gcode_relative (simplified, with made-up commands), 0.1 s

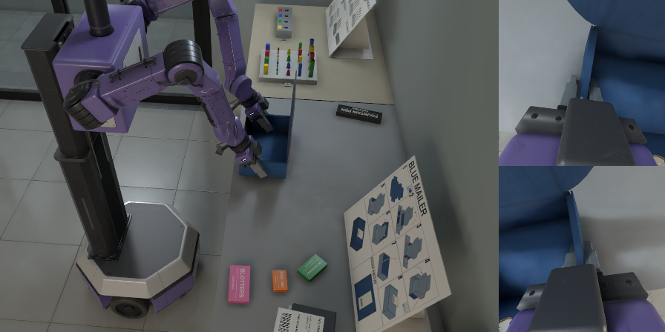R 532 -107 26, 55 -3 -83, -3 -100 2, 15. L 542 129 24, 54 1 -84, -3 -100 -3, 22. Base. Camera 552 -1223 1175, -4 70 -71, 100 7 2

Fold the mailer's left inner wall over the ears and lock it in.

T1 G91 G1 X0.0 Y-0.4 Z0.9 A0.2 B0.3 C0.1 S26.7
T2 G91 G1 X-0.3 Y-0.5 Z0.7 A0.0 B-0.2 C0.0 S26.8
